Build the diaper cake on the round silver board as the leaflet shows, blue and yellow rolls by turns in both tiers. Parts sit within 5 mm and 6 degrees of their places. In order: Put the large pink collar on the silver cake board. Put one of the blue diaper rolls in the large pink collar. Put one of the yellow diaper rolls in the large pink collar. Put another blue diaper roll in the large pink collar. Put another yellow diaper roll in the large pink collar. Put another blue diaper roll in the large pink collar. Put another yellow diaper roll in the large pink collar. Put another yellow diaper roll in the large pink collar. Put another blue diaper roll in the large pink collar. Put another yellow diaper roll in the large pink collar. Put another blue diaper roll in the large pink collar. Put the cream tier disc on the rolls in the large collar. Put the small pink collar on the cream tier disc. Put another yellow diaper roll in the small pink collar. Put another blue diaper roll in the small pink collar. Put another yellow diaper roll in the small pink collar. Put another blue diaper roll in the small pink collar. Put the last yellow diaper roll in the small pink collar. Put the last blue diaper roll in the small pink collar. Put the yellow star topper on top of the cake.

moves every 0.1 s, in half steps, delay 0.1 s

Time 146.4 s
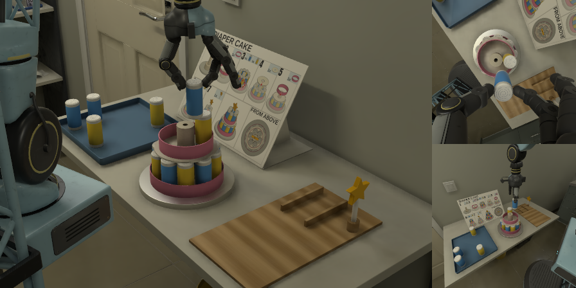C528 R487636579506600501599494511034t500470675i530595676m500527678r470595677e421504504

R501504503
R501510503
R501524503
R501538503
R502548501
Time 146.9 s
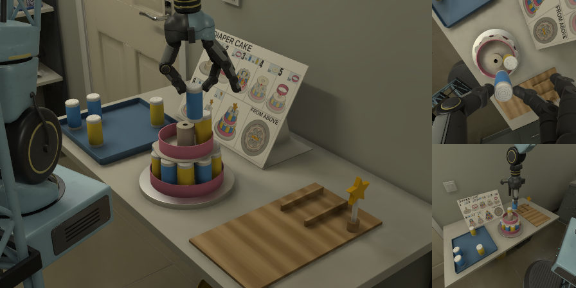C528 R487642580506600501599494511034t500470675i530595676m500527678r470595677e422504508

R500550500
R500550500
R500548500
R502546501
R500546500
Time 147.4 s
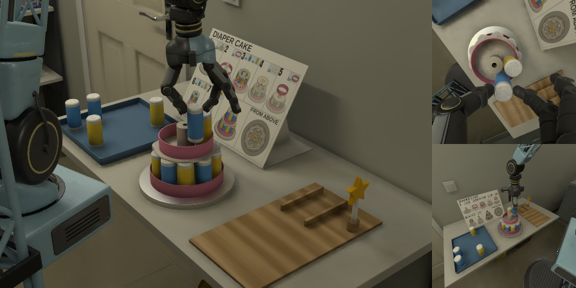C528 R487655580505600501599494511034t500470675i530595676m500527678r470595677e426507518

R500538500
R500530500
R500516500
hold
hold
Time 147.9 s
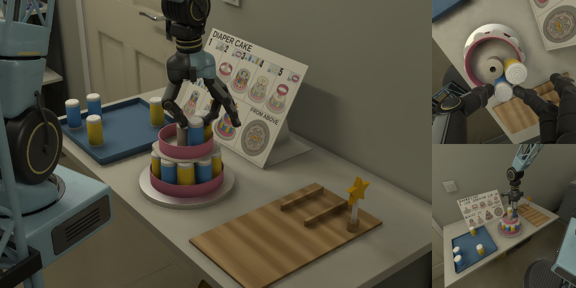C528 R487662580506600501599494511034t500470675i530595676m500527678r470595677e428509522

hold
Rt500505499m500491498
R500502500t500502499m500497499
Rt500499500m500501500
hold
Rt500499500
Rt500499500m500501500
R501498498t500497500m500503500
R500492500t500492500i500510495m500508500r500510495
R500478500t500489500i500516491m500511500r500517491
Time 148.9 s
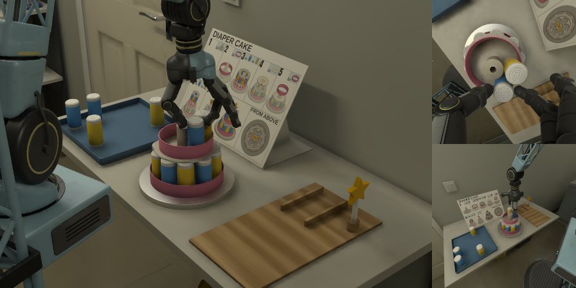C528 R487662580506600501599494511039t500467675i530595676m500530678r470595677e428509522

R495464504t500488500i500517490m500512500r500519489
R481456516500504500500t500490500i500515490m500510500r500516489
R459458531498510499500i500512492r500512491
R437472548498514499500i500509493r500510492
R422486562499516502500i500507494
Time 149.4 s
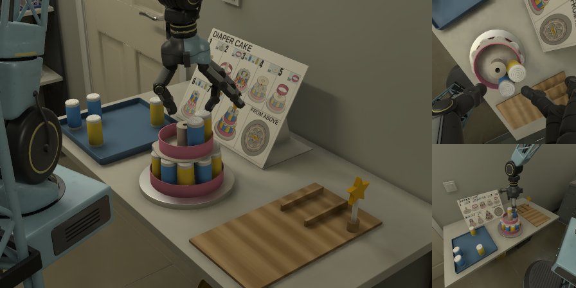C528 R481652585506600500600494506068t500453675i530619661m500545678r470620661e422506517

R416496568499518502500r500503497
R416504568500518500500
R415510565502518501500
R417514566502518501500r500504497
R417520566500518500500
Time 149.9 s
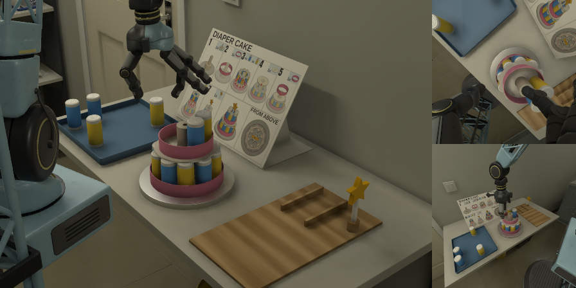C528 R458653603506600499599494488070t500452675i530624657m500545678r470621660e416509525

R417526566500518500500r500503497
R419532563502518501500
R422536562502518501500
R423540560502518501500e461530560
R423544560502518501500
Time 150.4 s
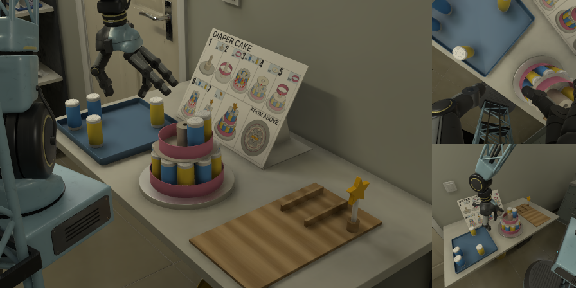C528 R436661621506600497595493471070t500452675i530624657m500545678r470625657e407516541

R424548559502518501500
R430550556502518501500
R440548548502516501500
R450540540503512499500
R462530528503508499500
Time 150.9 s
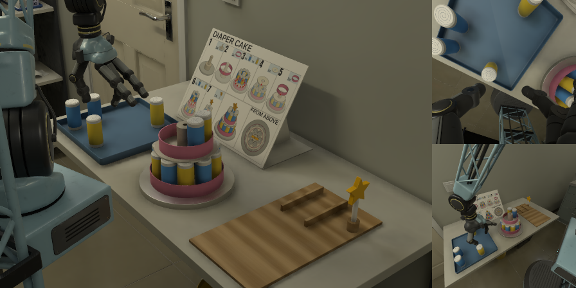C528 R419673635505600496590494456070t500452675i530624657m500545678r470625657e398524555

R474522519502506501500
R486512510
hold
hold
hold
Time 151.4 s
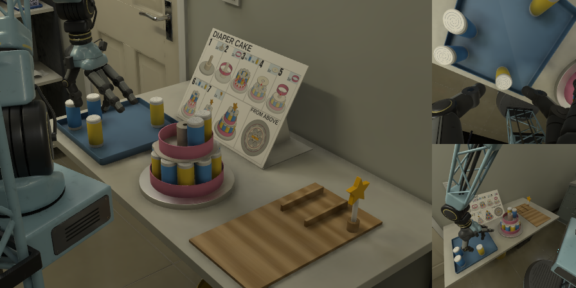C528 R412678640505600497587494452070t500452675i530624657m500545678r470625657e394528560

hold
hold
R503516499t500503500m500497500
R504534500500502500500t500507500m500493500
R503542499t500510500m500490500
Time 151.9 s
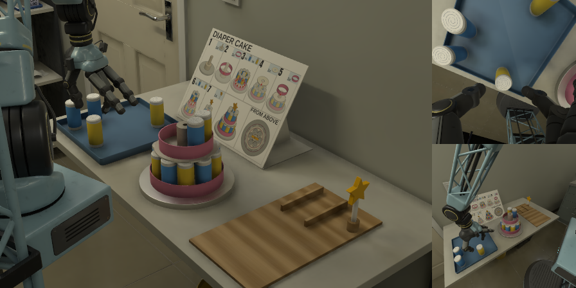C528 R413682640505600497587494451065t500454675i530624657m500543678r470625657e395530562

R501540498t500512500m500489500
R501530498t500511500m500488500
R502520501t500501500m500499500
Rt500507499i500498502m500489498r500497503
Rt500501500i500501500m500499500r500500501
